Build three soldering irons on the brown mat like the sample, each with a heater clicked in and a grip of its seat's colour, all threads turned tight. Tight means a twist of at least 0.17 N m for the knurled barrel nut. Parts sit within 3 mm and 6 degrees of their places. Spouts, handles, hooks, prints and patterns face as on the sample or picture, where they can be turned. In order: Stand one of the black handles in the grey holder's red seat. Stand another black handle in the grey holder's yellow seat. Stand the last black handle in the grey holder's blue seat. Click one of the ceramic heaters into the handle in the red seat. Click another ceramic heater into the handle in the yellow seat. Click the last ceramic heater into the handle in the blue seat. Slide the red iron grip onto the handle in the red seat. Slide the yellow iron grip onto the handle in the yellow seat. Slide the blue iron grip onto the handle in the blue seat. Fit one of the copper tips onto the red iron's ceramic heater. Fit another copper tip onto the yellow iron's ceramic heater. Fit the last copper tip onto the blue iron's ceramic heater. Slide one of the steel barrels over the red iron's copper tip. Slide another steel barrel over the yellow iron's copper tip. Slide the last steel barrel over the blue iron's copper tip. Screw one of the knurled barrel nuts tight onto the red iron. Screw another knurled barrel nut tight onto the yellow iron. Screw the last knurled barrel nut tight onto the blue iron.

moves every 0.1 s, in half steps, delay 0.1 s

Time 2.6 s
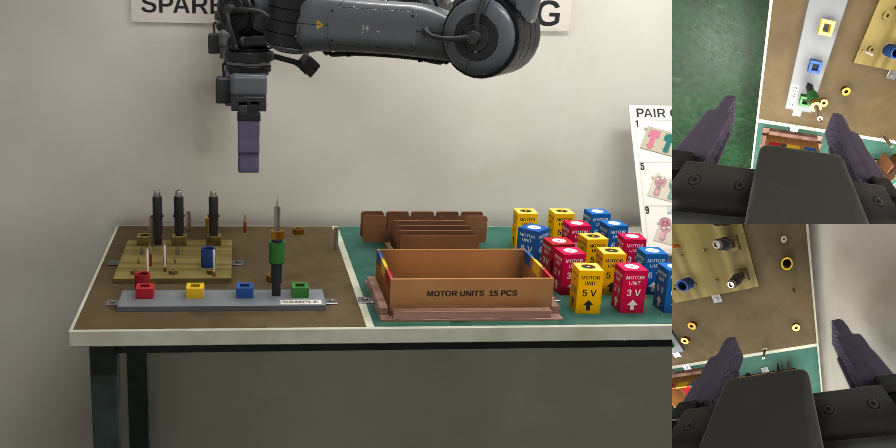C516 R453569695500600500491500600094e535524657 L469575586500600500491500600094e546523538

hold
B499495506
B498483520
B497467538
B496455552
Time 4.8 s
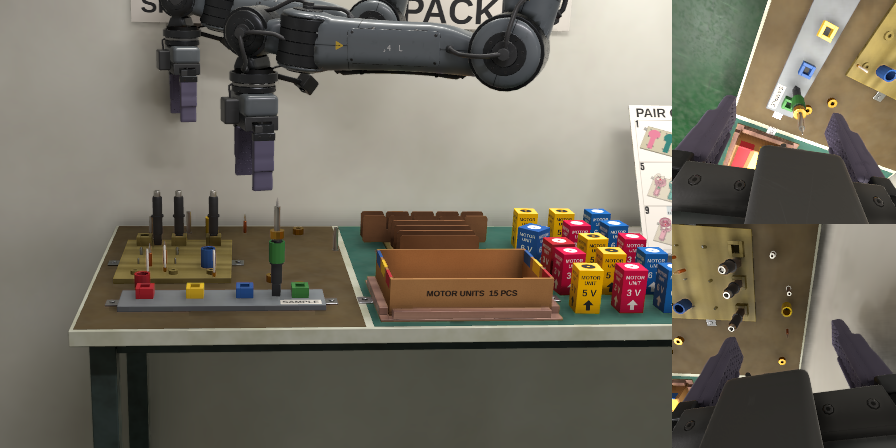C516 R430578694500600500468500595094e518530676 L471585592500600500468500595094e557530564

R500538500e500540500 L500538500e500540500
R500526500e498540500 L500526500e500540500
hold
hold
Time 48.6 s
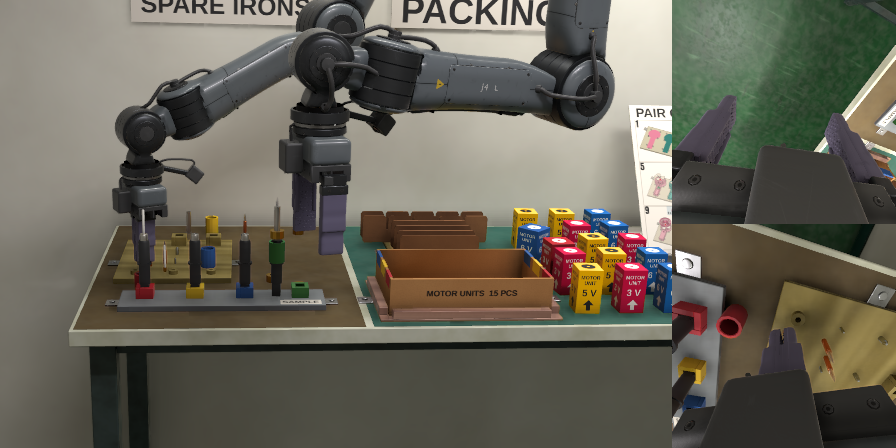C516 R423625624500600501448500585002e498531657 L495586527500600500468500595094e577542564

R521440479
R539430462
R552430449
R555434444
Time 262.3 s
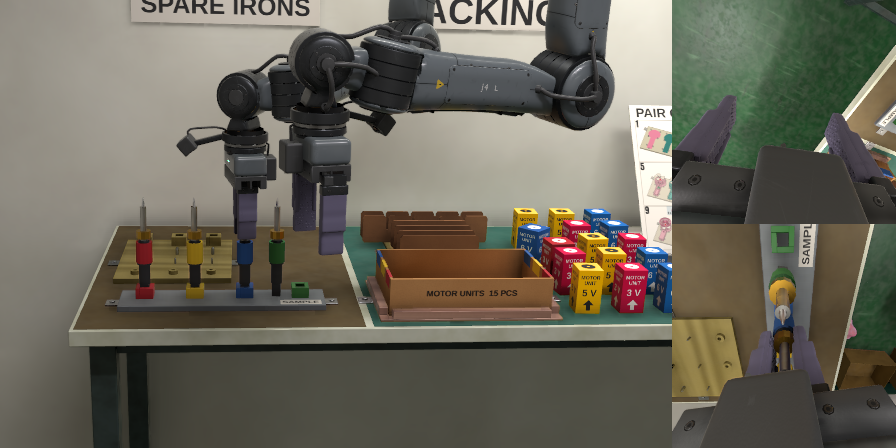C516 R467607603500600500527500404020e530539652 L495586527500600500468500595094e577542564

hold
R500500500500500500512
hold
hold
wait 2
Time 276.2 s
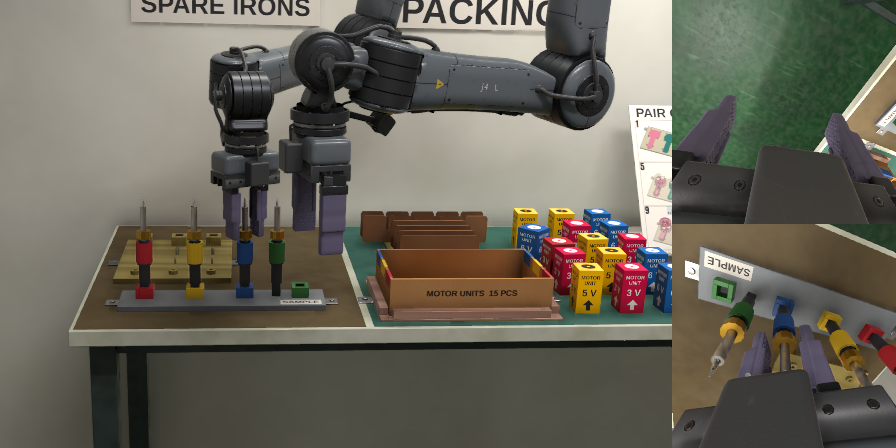C516 R467607603499600500423499436032e513539668 L495586527500600500468500595094e577542564

R500500500500394500500e499498496
R502500500500396500500e504500497
R500500500500396500500e504500497
R500500500500394500500e504500497
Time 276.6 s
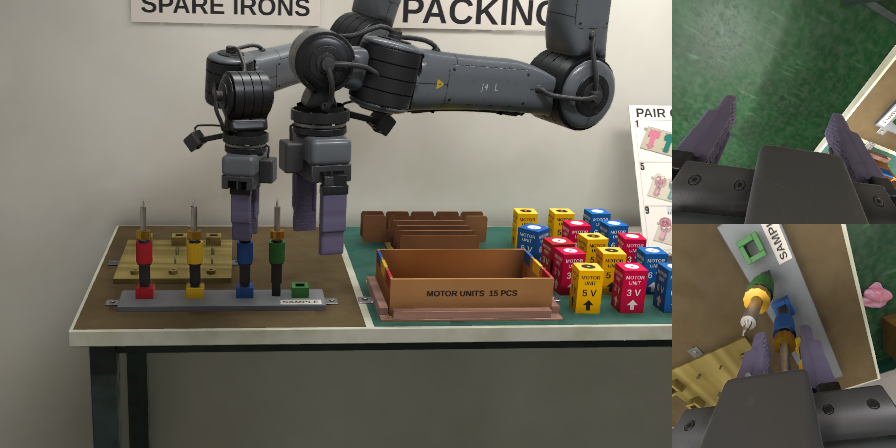C516 R467607603500600499492499400032e511538668 L496586527500600500468500595094e577542564

R500500500500394500500e502500498
R500500500500394500500e502500498
R500500500500394500500e504500497
R500500500500394500500e504500497
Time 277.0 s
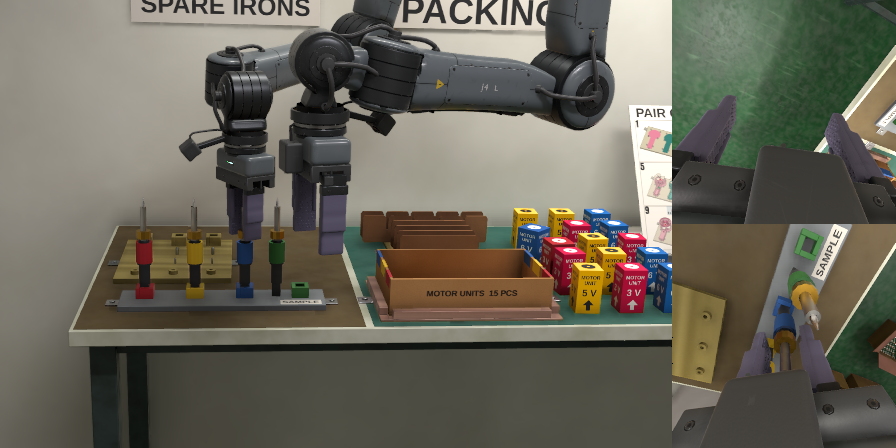C516 R467607603500600500567500426032e512538667 L495586527500600500468500595094e577542564

R500500500500402500500e492498501
R500500498500416500500
R498500500500440500500
R498500502500472500500
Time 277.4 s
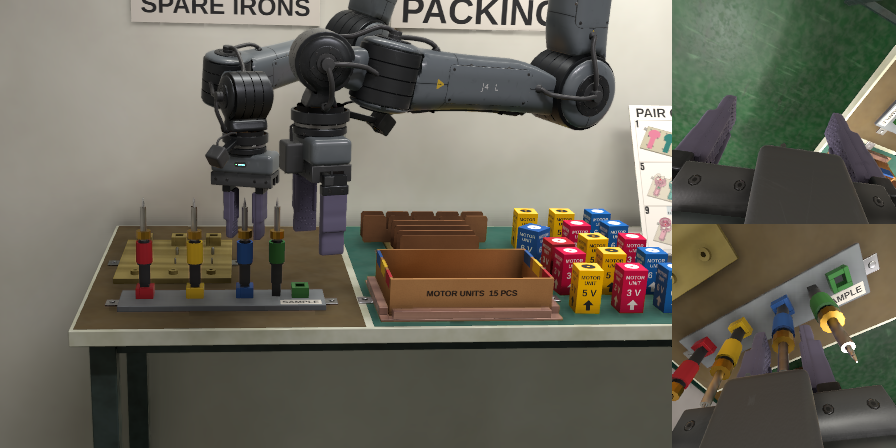C516 R467607603500600500599500485032e509537668 L496586527500600500468500595094e577542564

hold
hold
R500500498500502500493
hold
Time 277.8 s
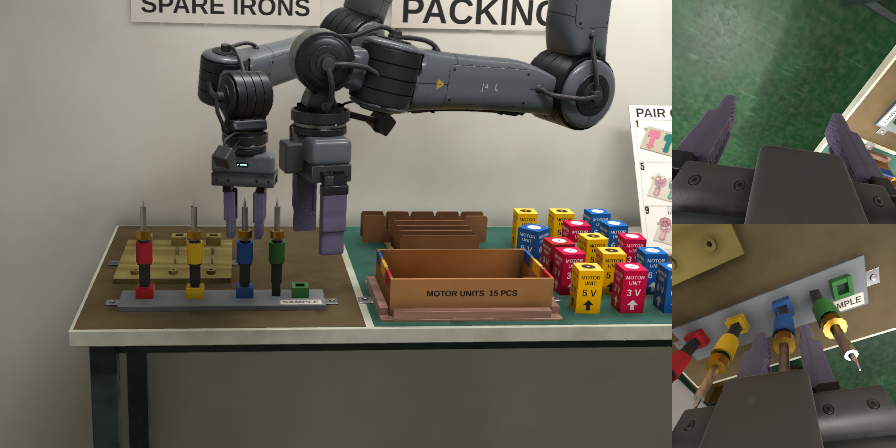C516 R467607603500600500600500492032e507537668 L496586527500600500468500595094e577542564

hold
hold
R500498500500500500493
R500500500500500500493
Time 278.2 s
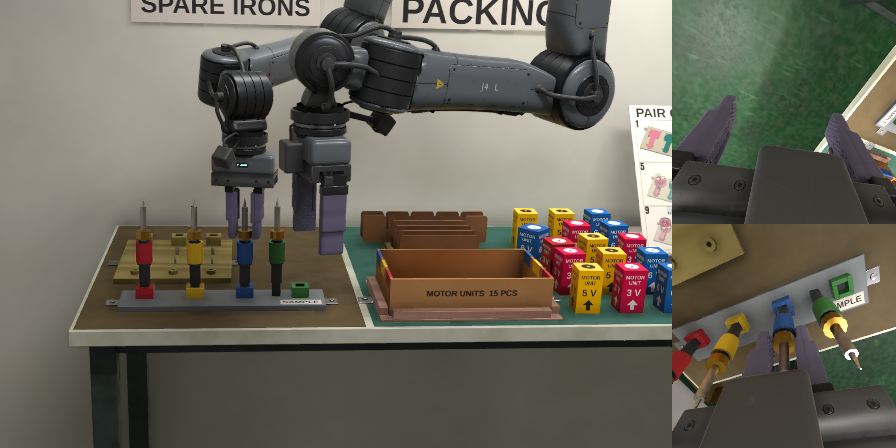C516 R467608603500600500600500491025e507537668 L495586527500600500468500595094e577542564

R500500500500500500493
hold
R500500500500500500493
R500500500500500500504
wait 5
R500500500500532500500e524508495
R500500500500566500500
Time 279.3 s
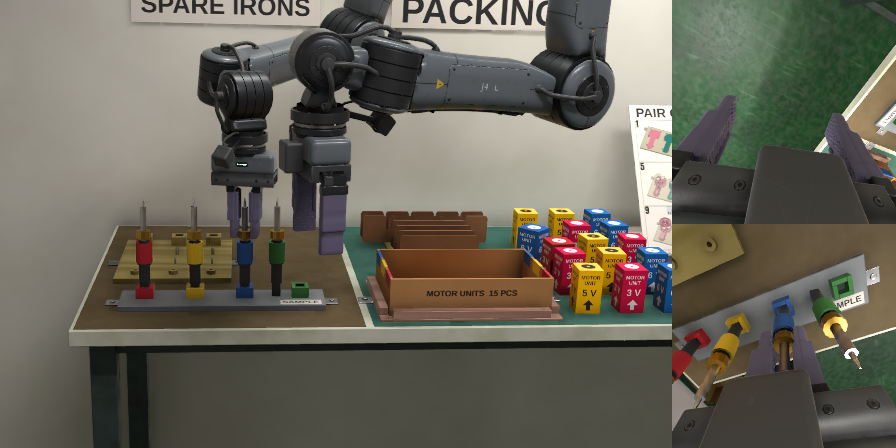C516 R467607603500600500600500491020e507537668 L495586527500600500468500595094e577542564

R502500500500588500500
R500500500500600500500
R500500500500606500500
R500500500500608500500
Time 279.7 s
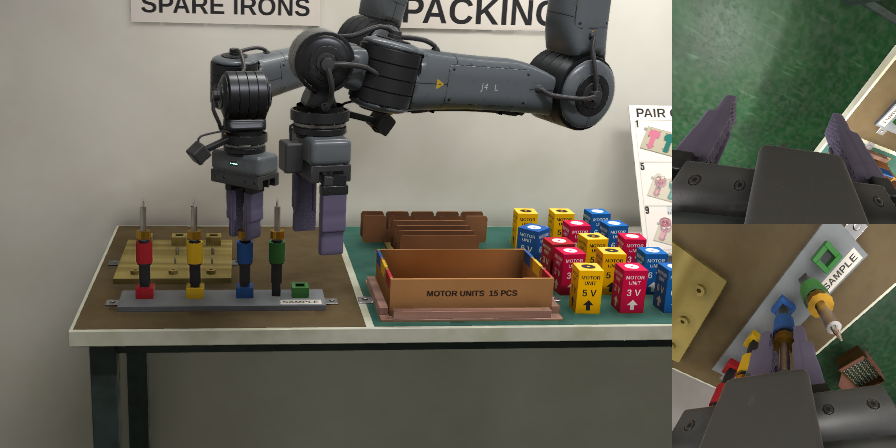C516 R467607603501600500582500443020e516539666 L495586527500600500468500595094e577542564

R500500500500606502500
R500500500500606502500
R500500500500606500500
R500500500500606500500
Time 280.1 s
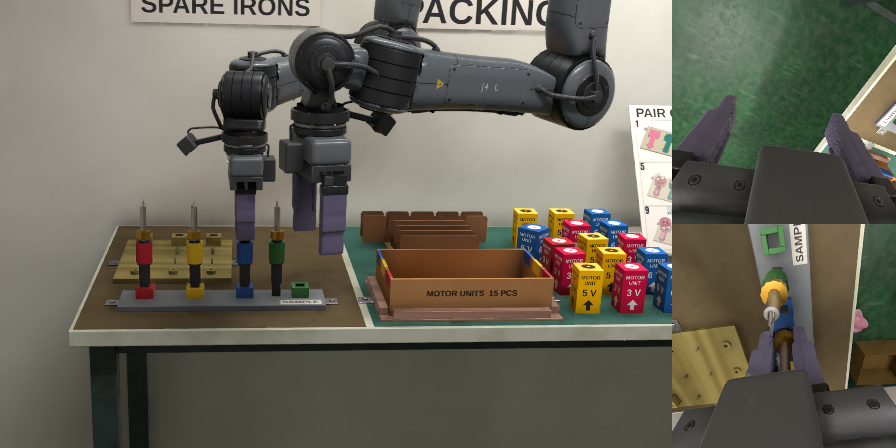C516 R467607603500600500503500400020e524541667 L496586527500600500468500595094e577542564

R500500500500606502500
R500500500500606502500
R500500500500606500500
R500500500500606500500
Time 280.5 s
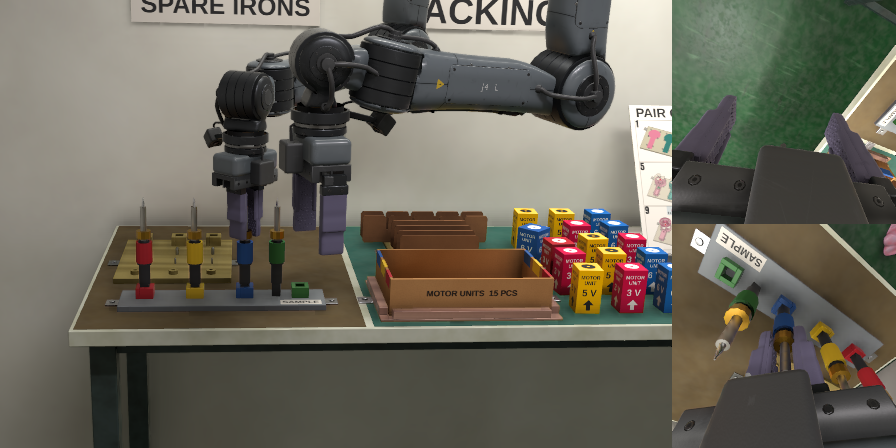C516 R467607603500600500437500422020e528541668 L496586527500600500468500595094e577542564

R500500500500608500500
R500500500500608500500
R500500500500606500500
R500500500500606500500
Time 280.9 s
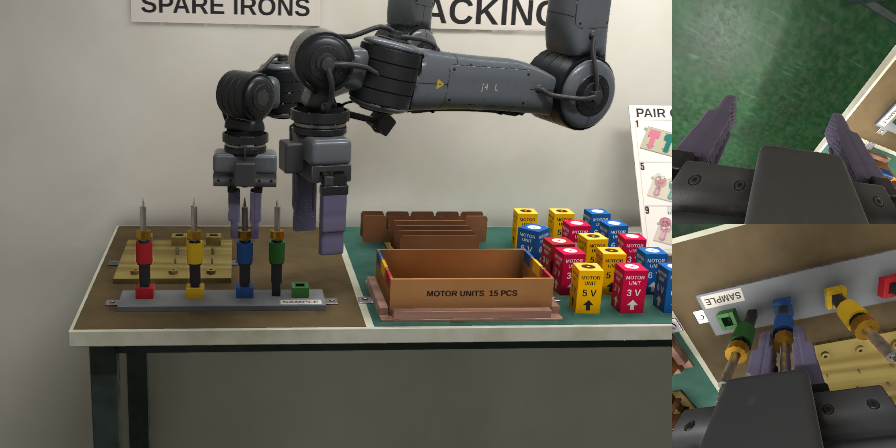C516 R467607603500600500400500504020e530541667 L496586527500600500468500595094e577542564

R500500500500606500500
R500500500500606500500e497498480
R500500500500608500500
R500500500502608500500
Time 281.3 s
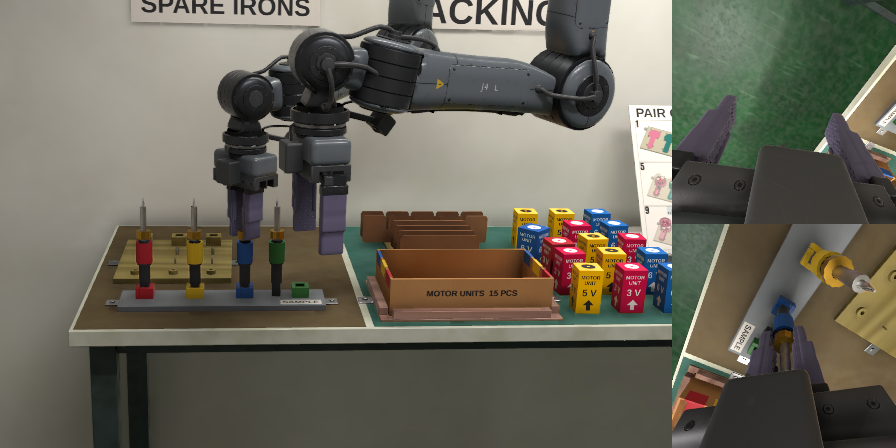C516 R467608603500600500434500575020e531541665 L495586527500600500468500595094e577542564

R500500500500606500500
R500500500500606500500
R500500500500606500500
R500500500500606500500
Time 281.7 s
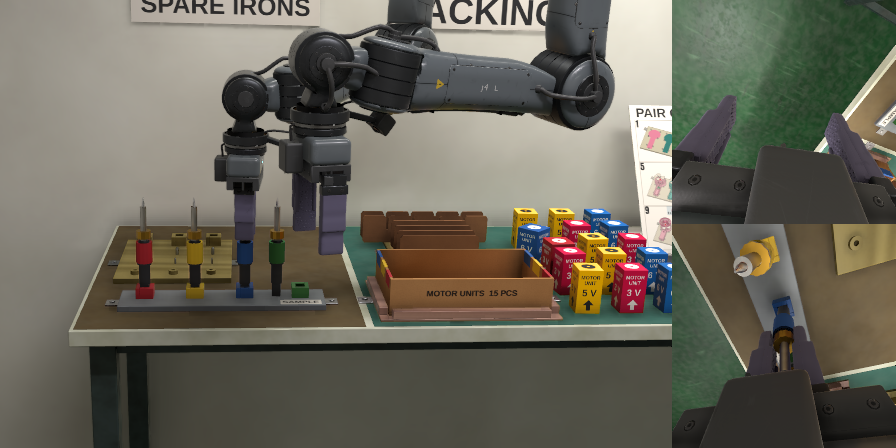C516 R467608603500600500510500600020e530540659 L496586527500600500468500595094e577542564

R500500500500606500500
R500500500500604500500e501494476
R500500500500594500500e498500498
R500500500500578500500e501502506
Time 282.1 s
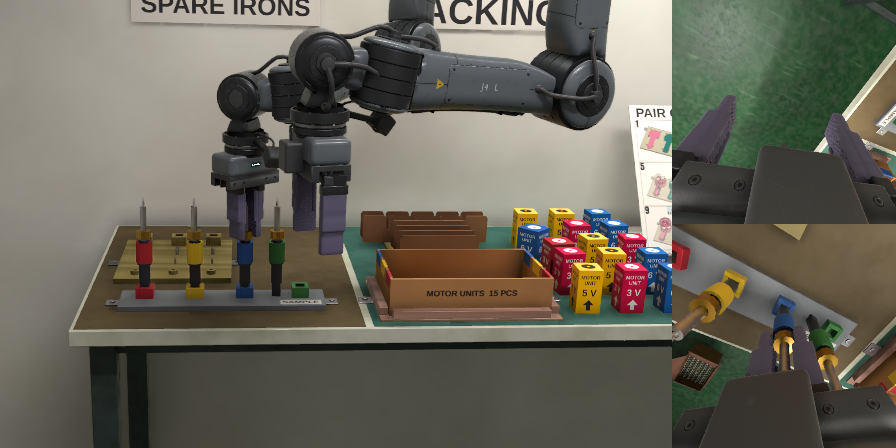C516 R467608603500600500573500569020e530539652 L495586527500600500468500595094e577542564

R500500500500546500500
R500500500500518500504
hold
hold
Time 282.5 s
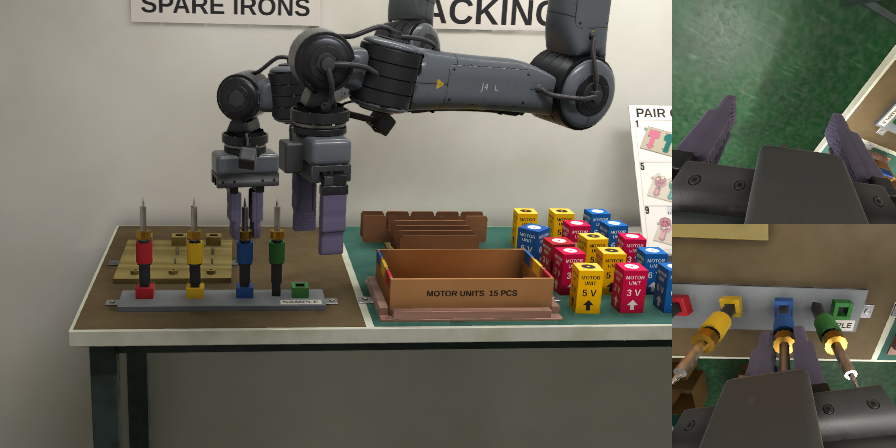C516 R467608603500600500595500530021e530539653 L495586527500600500468500595094e577542564

hold
hold
hold
hold
R500500500500522500500e502500498
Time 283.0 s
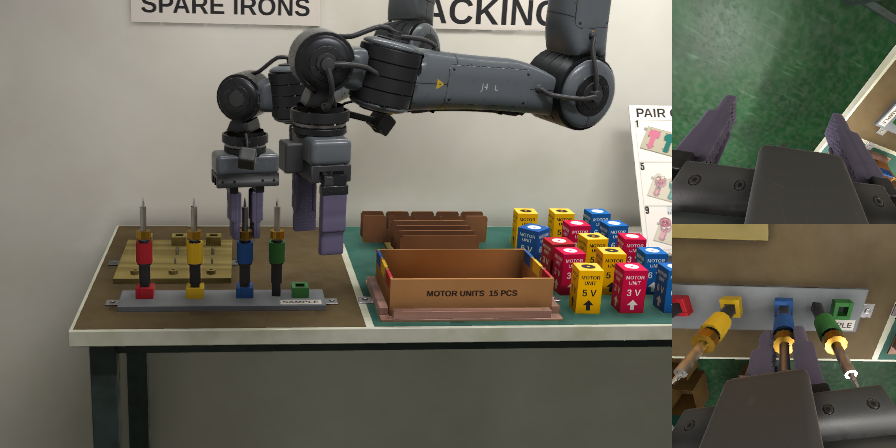C516 R467608603500600500595500530020e530539653 L495586527500600500468500595094e577542564

R500500500500542500500e502500498
R500500500500550500500e500500500
R500500500500548500500e500502502
R500500500500530500500
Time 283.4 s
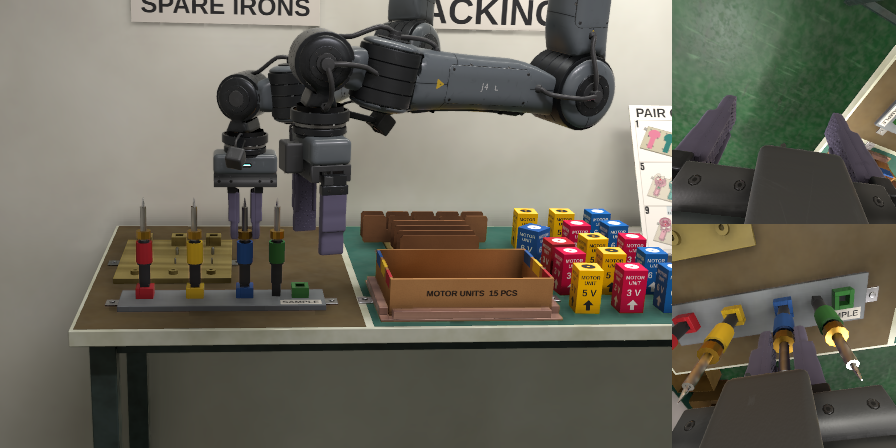C516 R467608603500600500600500507021e530539653 L495586527500600500468500595094e577542564

hold
hold
R500500500500502500513
hold
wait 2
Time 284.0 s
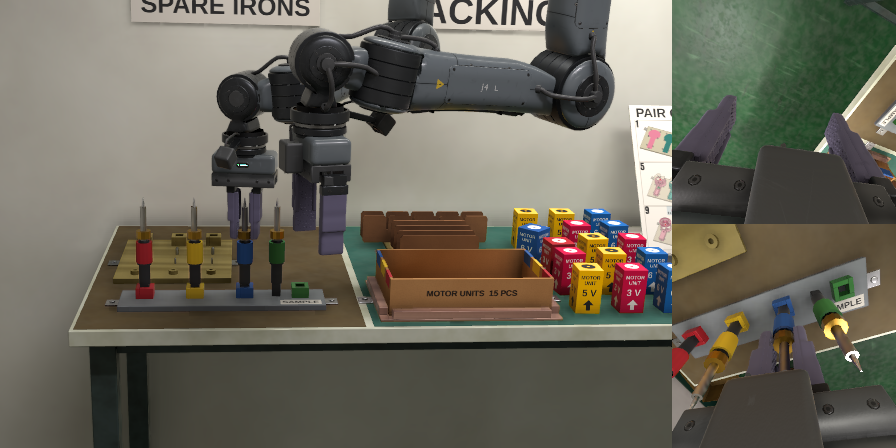C516 R467608603500600500600500495020e530539653 L495586527500600500468500595094e577542564

hold
hold
R500496500
R500480500
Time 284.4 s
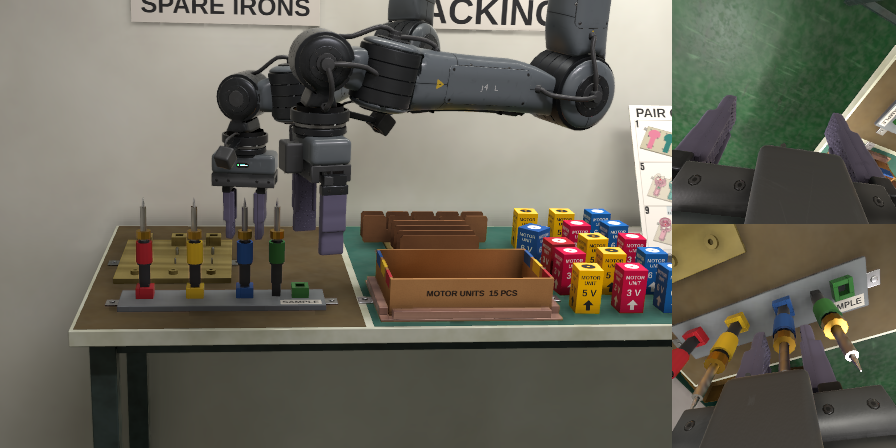C516 R467608603500600500600500494033e530539653 L495586527500600500468500595094e577542564

R498460500e465504541
R496444501e447504560
R500436502e440500563
R502432500e441496558
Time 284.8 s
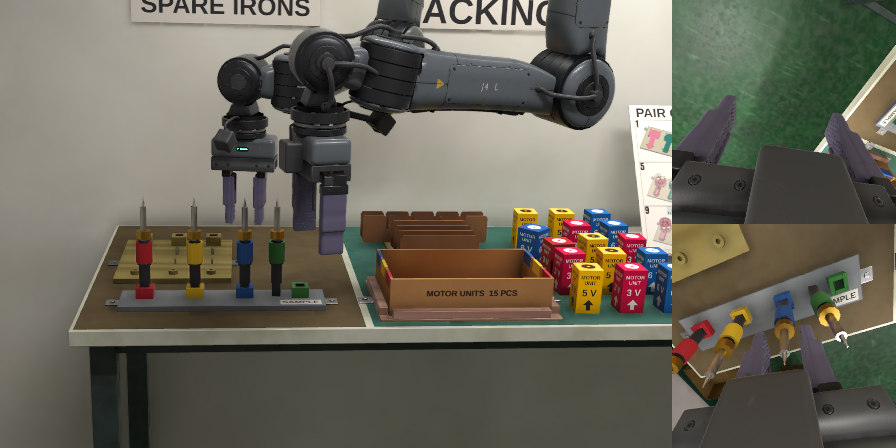C516 R467600603500600500600500494033e523540661 L495586527500600500468500595094e577541564

R500434500e444490546
R500448502e456490530
R500466500e470492516
R502484500
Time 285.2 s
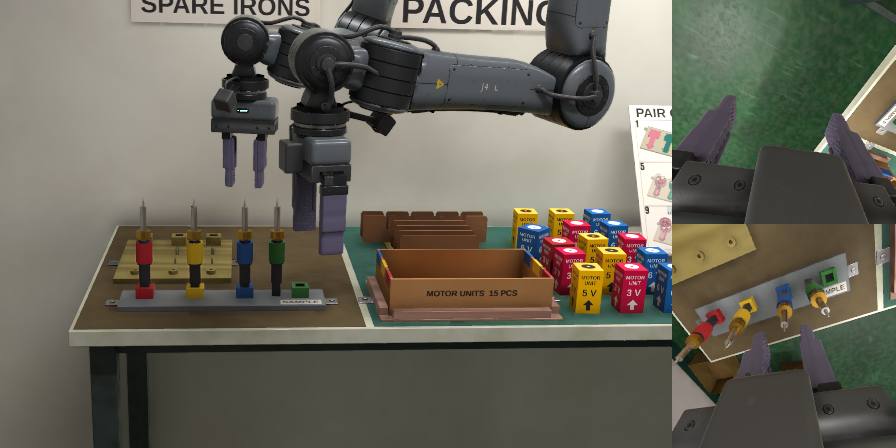C516 R467586603500600500600500493033e511538671 L495586527500600500468500595094e577541564

hold
hold
hold
hold
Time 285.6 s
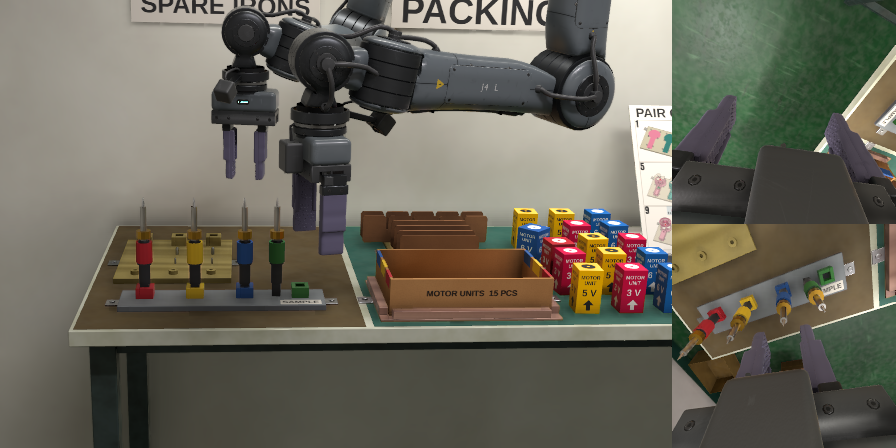C516 R467584603500600500600500493033e509537672 L496586527500600500468500595094e577542564

hold
hold
hold
hold
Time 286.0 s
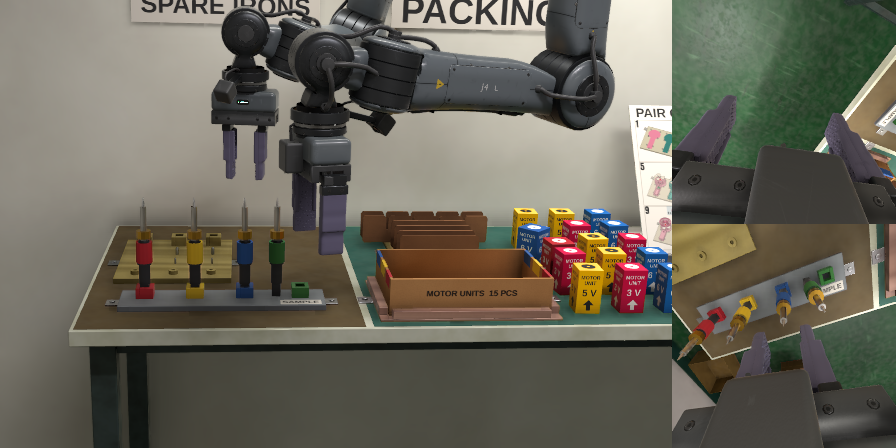C516 R467584603500600500600500493033e509537672 L495586527500600500468500595094e577542564

hold
hold
hold
hold
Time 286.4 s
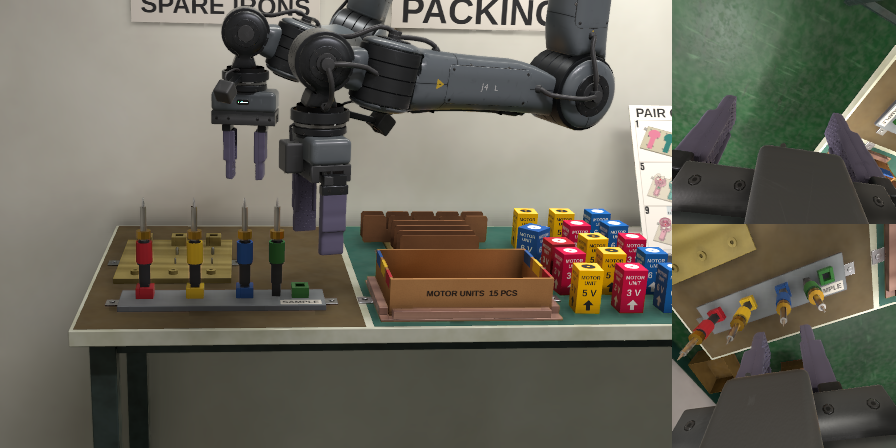C516 R467584603500600500600500493033e509537672 L495586527500600500468500595094e577542564

done
